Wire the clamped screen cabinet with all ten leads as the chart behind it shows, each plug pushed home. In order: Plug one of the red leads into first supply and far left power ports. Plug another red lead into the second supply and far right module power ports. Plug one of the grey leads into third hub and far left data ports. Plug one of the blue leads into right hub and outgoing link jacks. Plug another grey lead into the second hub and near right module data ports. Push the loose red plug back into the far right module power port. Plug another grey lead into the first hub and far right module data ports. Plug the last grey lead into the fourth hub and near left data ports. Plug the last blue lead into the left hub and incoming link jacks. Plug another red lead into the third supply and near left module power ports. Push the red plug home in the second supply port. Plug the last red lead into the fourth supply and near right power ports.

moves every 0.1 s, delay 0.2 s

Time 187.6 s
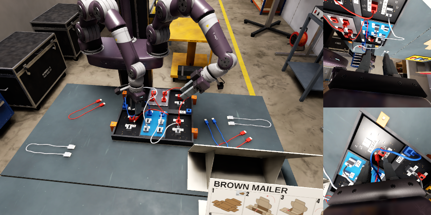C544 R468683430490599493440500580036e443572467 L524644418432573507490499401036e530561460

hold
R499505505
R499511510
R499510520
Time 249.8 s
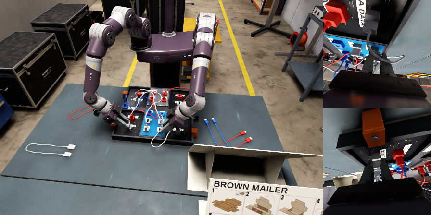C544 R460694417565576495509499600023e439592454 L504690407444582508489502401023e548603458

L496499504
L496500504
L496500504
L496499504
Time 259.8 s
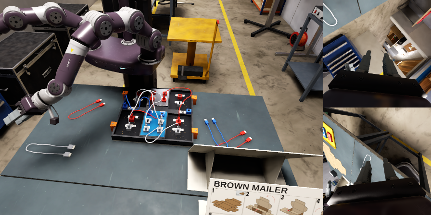C544 R300668424528586456454552573036e337584481 L358644374417546470486430430036e444574434

hold
hold
hold
hold
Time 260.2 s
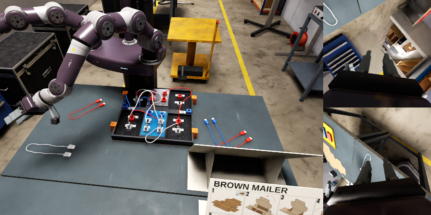C544 R301668423528586457454551573036e337585481 L360644374417546470486430430036e444574434

hold
hold
hold
R510502490497492501500 L501510497499495498500
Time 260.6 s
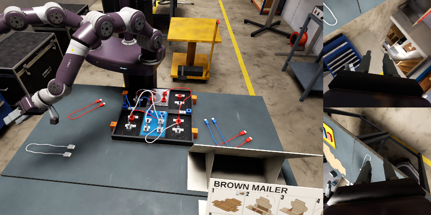C544 R301667423528586457454551573036e337585481 L360643374417546470487430430036e444574434

R522506478494484503500 L502521493498490495500
R532509468492476505500 L505532491499487491500
R539509462490472506500 L510538492501485488500
R543510460487470506500 L513541497503485486500
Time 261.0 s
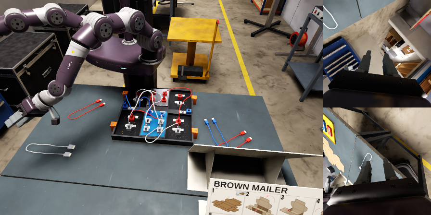C544 R306670417532584457442554561036e339588476 L360650372422550461489429430036e442578435

R544509461486470507500 L515539503505486486500
R544508463485471507500 L517538507508488487500
R545507463484471507500 L519536509510490487500
R546507463482472507500 L520536511511491487500
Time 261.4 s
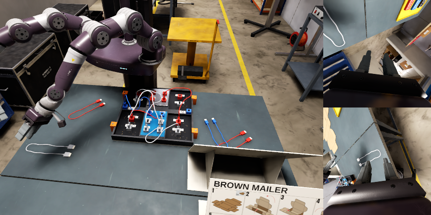C544 R324674400543580459418554520036e344597466 L365667371443565451490435425036e438587438

R547506465481473507500 L520535513512491488500
R548505467481473508500 L521534516514493489500
R549504468480474508500 L522532519516494490500
R549503469479475508500 L521531521519496493500
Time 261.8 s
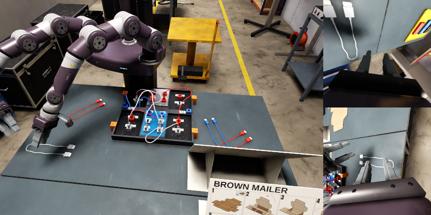C544 R343678385553574459415544471036e352605457 L373683375462582457491451413036e433589435

R549502470479476508500 L519530524521498496500
R548501472479477508500 L516528525522500500500
R546501476479479508500 L513524525522501504500
R536500482483485506500 L509516520518501506500
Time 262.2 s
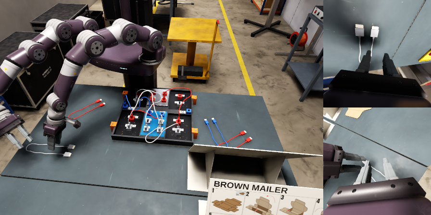C544 R363679371560569459430520432036e361614450 L381696384472594480492477403036e434594431

R525499489489491504500 L505509513512501505500
R512498496494495502500 L502503506506501503500
R504498500
L501499501
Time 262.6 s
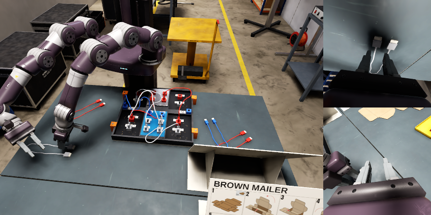C544 R376680364563565457445499417036e367618448 L384703392466594502492499400036e437599427

hold
hold
hold
hold
hold
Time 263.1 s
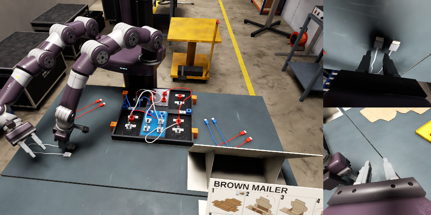C544 R376680364564564457445499416036e367618448 L384703392466594503491500400036e437599427

R501498503
hold
hold
hold
L502500501500500500497
